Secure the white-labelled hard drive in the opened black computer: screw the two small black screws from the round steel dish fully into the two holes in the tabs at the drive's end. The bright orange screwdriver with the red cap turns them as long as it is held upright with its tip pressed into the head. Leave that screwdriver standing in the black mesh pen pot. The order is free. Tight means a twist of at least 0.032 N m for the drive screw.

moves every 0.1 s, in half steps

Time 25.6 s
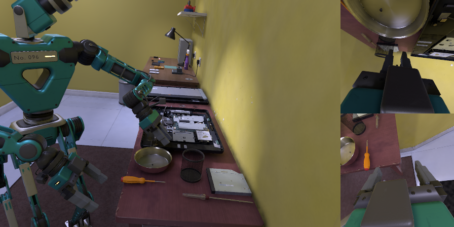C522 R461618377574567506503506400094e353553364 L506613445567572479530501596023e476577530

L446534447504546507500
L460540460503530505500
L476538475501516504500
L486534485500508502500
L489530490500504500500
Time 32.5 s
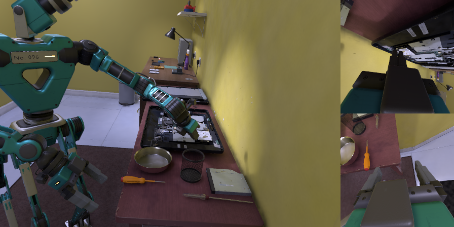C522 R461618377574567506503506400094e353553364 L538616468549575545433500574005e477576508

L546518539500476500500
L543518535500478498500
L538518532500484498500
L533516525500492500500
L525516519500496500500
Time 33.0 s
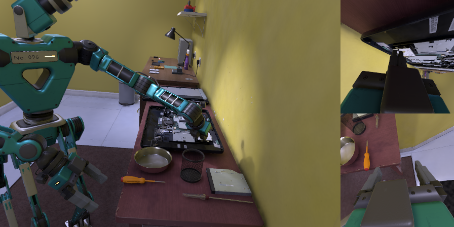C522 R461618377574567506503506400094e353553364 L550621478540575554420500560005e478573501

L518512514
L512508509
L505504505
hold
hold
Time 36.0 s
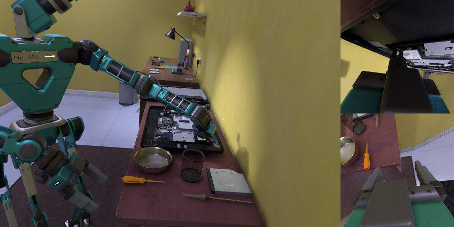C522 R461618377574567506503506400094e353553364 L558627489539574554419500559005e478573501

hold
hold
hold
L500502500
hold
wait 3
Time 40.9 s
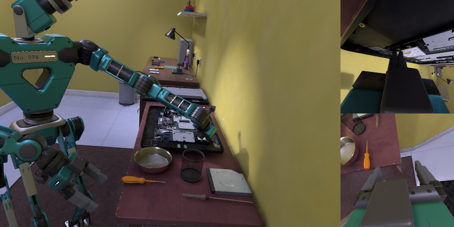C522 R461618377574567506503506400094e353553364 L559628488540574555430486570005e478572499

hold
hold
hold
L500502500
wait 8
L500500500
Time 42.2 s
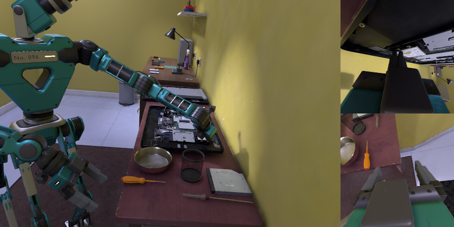C522 R461618377574567506503506400094e353553364 L559628488540574555430486570005e478572499

L500496500
hold
hold
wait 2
L500502498
hold
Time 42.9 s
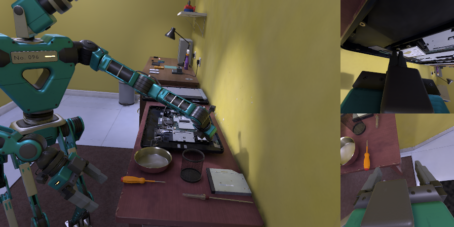C522 R461618377574567506503506400094e353553364 L559627488540574554430486570005e478572500

hold
hold
hold
hold
hold
L500502502
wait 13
L500502500
hold
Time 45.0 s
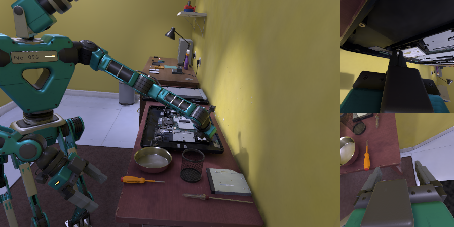C522 R461618377574567506503506400094e353553364 L559628488540574555430486570005e478572499

hold
hold
hold
hold
hold
L500500500
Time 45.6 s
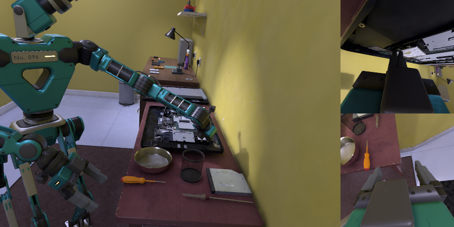C522 R461618377574567506503506400094e353553364 L559628488540574555430486570005e478572499

L500498500
L500496500
hold
L500500500
hold
L500502500
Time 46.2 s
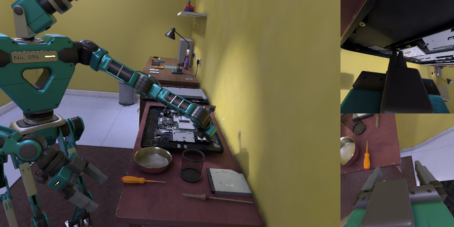C522 R461618377574567506503506400094e353553364 L559627488540574554430486570005e478572500

L500502500
hold
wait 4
L500502500
hold
hold
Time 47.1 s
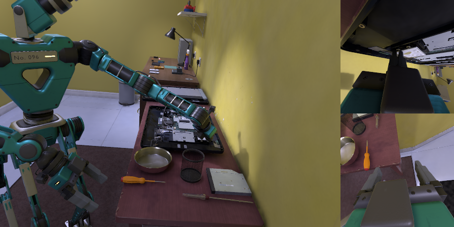C522 R461618377574567506503506400094e353553364 L559628488540574554430486570005e478572500

hold
hold
hold
hold
L500500500500500500510
L500500500500500500509
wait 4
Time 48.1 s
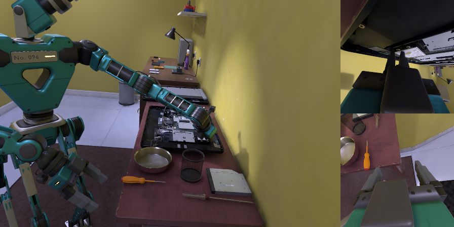C522 R461618377574567506503506400094e353553364 L559628488540574554430486570014e478572500

L500488500
L497474497500500500506
L484456485500504498500
L469442472500510498532
L449434457498514499500e508496552
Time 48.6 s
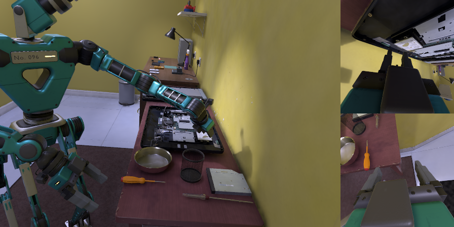C522 R461618377574567506503506400094e353553364 L555619485543574553433487573029e479572507

L435434443498518499500e507492539
L422448432498522499500
L414466424498524499500
L409484419497526497500
L406498415497528497500
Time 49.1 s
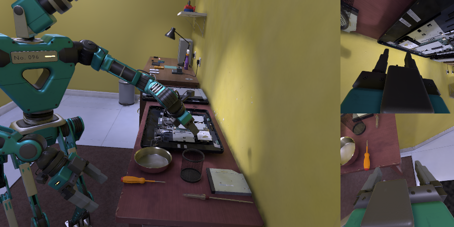C522 R461618377574567506503506400094e353553364 L531606463556573538452492587046e479573513

L404506414497528497500
L406506413495528497500
L404504414495528497500
L404504414497528497500
L406508413497528497500
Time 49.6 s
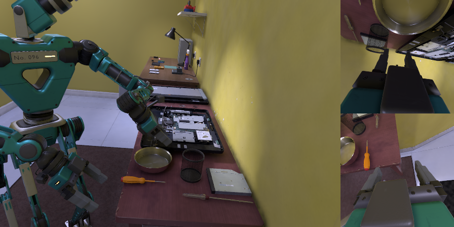C522 R461618377574567506503506400094e353553364 L507607442566572520475496597046e475579503

L411512418495526497500
L417524425496522499500
L422538432498518499500
L433550442498514499500
L441554448498512499500
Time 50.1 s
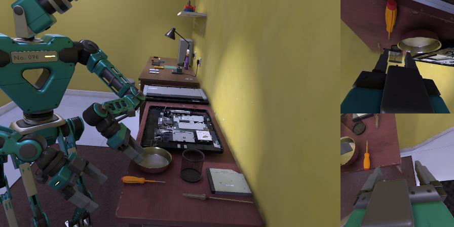C522 R461618377574567506503506400094e353553364 L483617421570571504495499600046e467586489

L448554455500510500500
L456550463500508500500
L472540476
L485528489
L495514495
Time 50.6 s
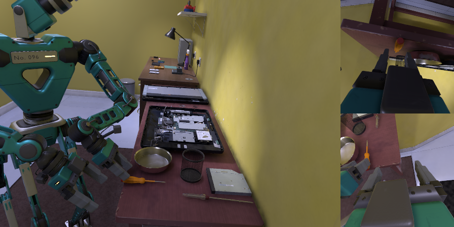C522 R461618377574567506503506400094e353553364 L474628413571571501499499600046e459590483

hold
L500500500
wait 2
L504504501
L511510502
L515520503
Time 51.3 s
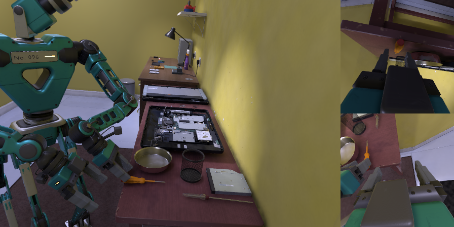C522 R461618377574567506503506400094e353553364 L475629413571571501500500600046e459591483

L517526504500500500494
L511526504
L504520501500500500486
L500514500
L500508500
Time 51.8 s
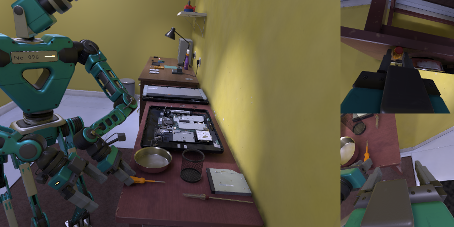C522 R461618377574567506503506400094e353553364 L478635414571571501499499600032e459592484

L500504498
hold
L500502498498500500468
hold
hold
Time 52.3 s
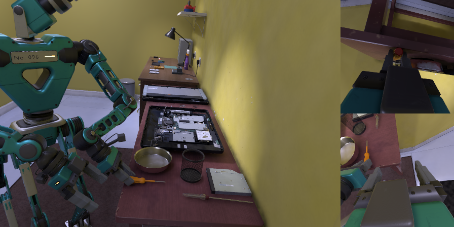C522 R461618377574567506503506400094e353553364 L478635414571571500499500600024e459592485

L500502500
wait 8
L500488500
L500472500498498500500
L502444500489490496500
L502420500476478495500
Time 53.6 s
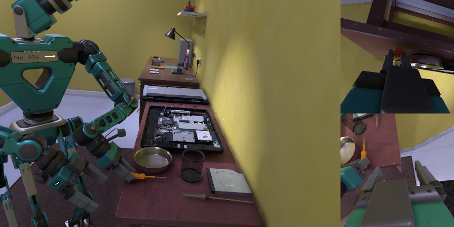C522 R461618377574567506503506400094e353553364 L478629414571570500496504600023e460591485

L502414501466468494500
L505416503459462493500e509486494
L507418504455460492500e544434488
L515430511457460492500e571388489
L522440522459460493500e563384496
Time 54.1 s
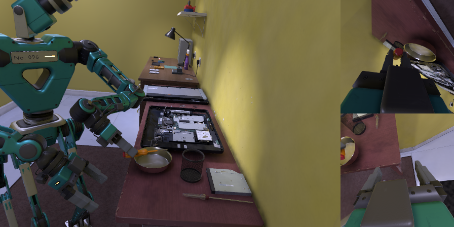C522 R461618377574567506503506400094e353553363 L480606415576565499466542584023e469577482

L527442527458458495500e546400506
L537442536449450493500e537414516
L550446546440442491500e534424533
L556458555438438490500e528446543
L559470558438438490500e524462548
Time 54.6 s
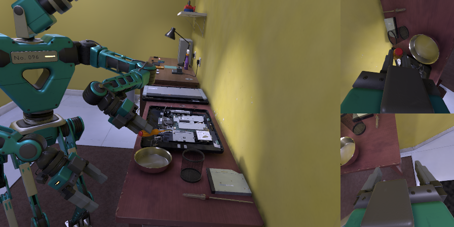C522 R461618377574567506503506400094e353553363 L491592426580560506441576528023e480554489

L561480560440438487500e519464545
L561486560440436487500e516456543
L560490562440436487500e514452544
Re502494500 L560492562441436487500e512456540
L560492564443434487500e508480541
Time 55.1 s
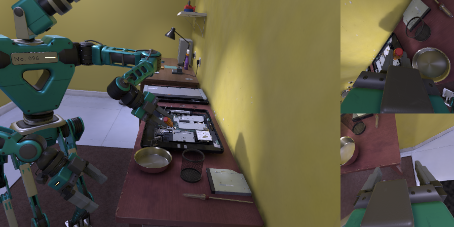C522 R461619376574567506502506400094e353553363 L508588443579558521458575450023e484543502

L560492564445432484500e506498544
L561496566447432484500
L563492567447432484500
L566492573449432483500
L571492574453430482500
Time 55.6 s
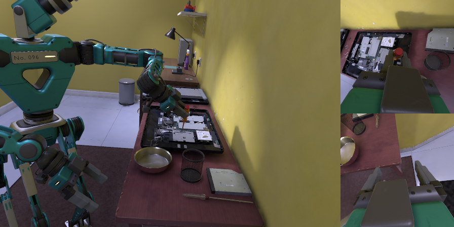C522 R461618377574567506503506400094e353553363 L526586462568563539517538409023e485545514

L573492575457430483500
L574494577461434482500e500498525
L572504578468440485500
L565518569474450487500
L546538547486470493500
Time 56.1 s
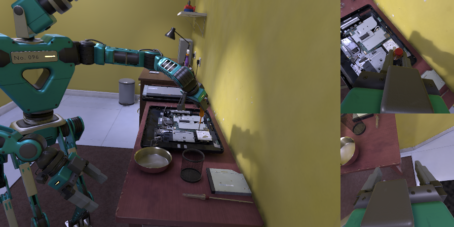C522 R461618377574567506503506400094e353552363 L546587483549570552571503430023e485547520

L524546525495488497500
L510540508
L504530501
L500522498
L498518499
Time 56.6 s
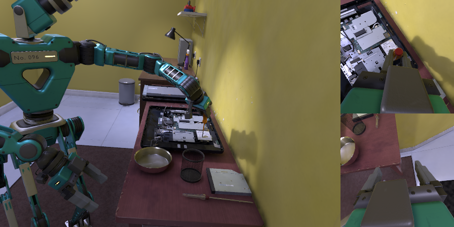C522 R461618377574567506503506400094e353553364 L549596487547571553575501434023e485551520

hold
hold
hold
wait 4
L502506500
L502510500
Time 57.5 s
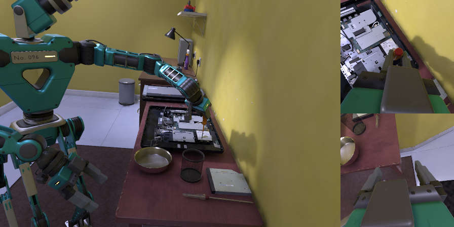C522 R461618377574567506503506400094e353553363 L549598487547571553575500434023e485551519

L502510501
L503508503
L501510504500510500500
L500512500500520498500
L500510500500528498500
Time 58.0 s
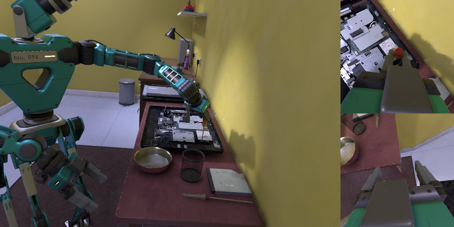C522 R461618377574567506503506400094e353552363 L549600487550571551571500430023e484552522

L502510500500534500500e494490546
L502510500499544502500
L502510500499554502500
L502510500500564500500
L502508500500574500500
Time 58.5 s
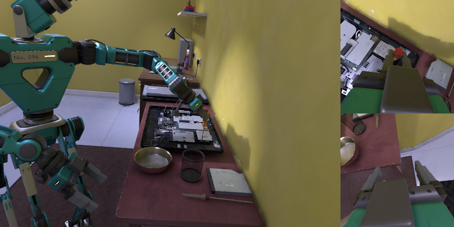C522 R461618377574567506503506400094e353552364 L550600487568570522531500405023e481549540

L506508499500584502500
L506506499500588502500
L505506497500580500500
L505504497502568500500
L503504497502562500500
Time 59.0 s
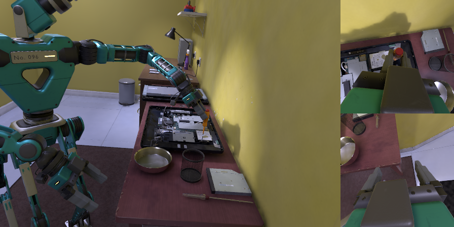C522 R461618377574567506503506400094e353552364 L550600486565571474464499407023e471546559

L501504498501556498500
L500506498500550498500
L498506500500548498500
L498508500501548498500
L498510500502548500500
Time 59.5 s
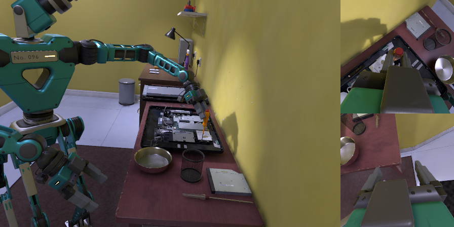C522 R461618377574567506503506400094e353552364 L550600486545571445423499436023e470545561

L499510502502542500500
L499510502502536500500
L499510502502530500500
L499510502502522500500
hold
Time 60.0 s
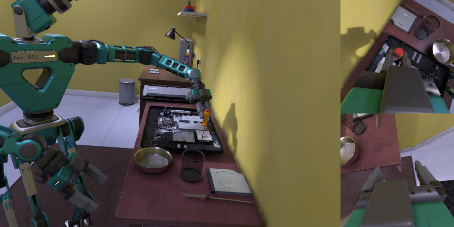C522 R461618377574567506503506400094e353552364 L550600486524570432406499467023e473547557

L500510500504504499500
hold
hold
hold
L500502502
L500494502502498500500
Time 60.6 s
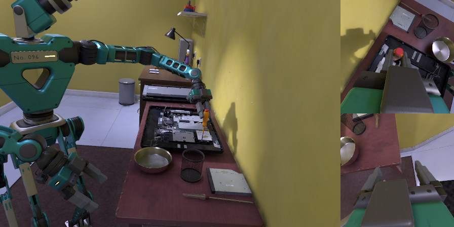C522 R461618377574567506503506400094e353552364 L550600486523570432405500468023e473548556

L502492500502490500500
L501492496502480500500
L501496494500470500500
L501498496500464500500
L504496499500458500500
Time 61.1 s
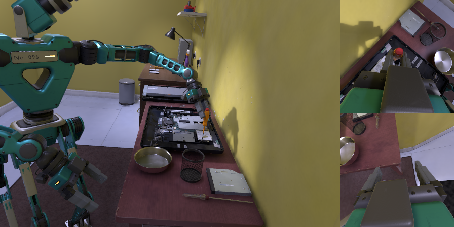C522 R461618377574567506503506400094e353552364 L550598485539571441416501445023e471546560

L506496501500452502500
L504496501499450502500
L504496501498448500500
L505498503500448500500
L503498503500444500500
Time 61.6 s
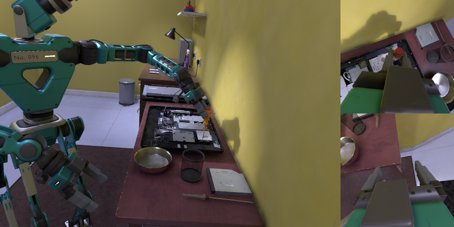C522 R461618377574567506503506400094e353552364 L551598485560571463447500415023e470545560

Re502500500 L499500504500434500500e523500468
L497500503500424498500
L499498502500418498500
L497504505500410500500
L497504505500412500500
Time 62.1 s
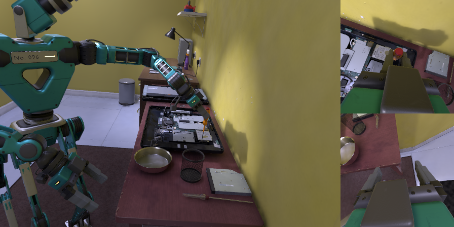C522 R461618377574567506503506400094e353552363 L550598486568571518525500403023e479548545

L497504503500422500500
L498502500500434500500e521506415
L498502500500448500500
L500500500500460500500
L500500502500468500500
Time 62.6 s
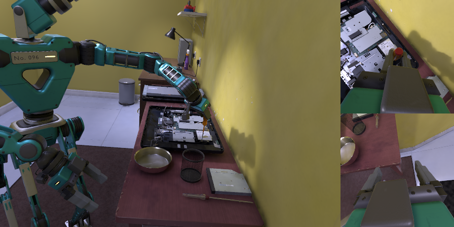C522 R461618377574567506503506400094e353552363 L550598487552571548568500427023e485550523

L500500502500480500500
hold
R500500500
L500500500500500500500
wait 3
L500504500
